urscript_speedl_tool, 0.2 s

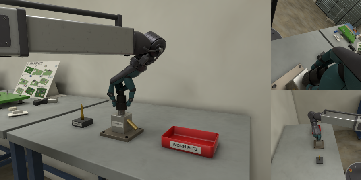R -53 149 659, 0 100 -1, -97 0 23, 32, tips 14 23 122, 24 69 123, 6 70 123, -8 28 64, -17 31 56. Base. Camera 264, 0 16 99, 100 2 0

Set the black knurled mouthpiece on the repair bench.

speedl(in_tool([0.004, -0.004, -0.041, -0.01, 0.01, 1.40]), a=5)
rq_move(208)
set_thumb([0.000, 0.000, 0.000])
set_index([0.000, 0.000, 0.000])
set_middle([0.000, 0.000, 0.000])
set_ring([0.000, 0.000, 0.000])
set_little([0.000, 0.000, 0.000])
set_base([0.000, 0.000, 0.00])
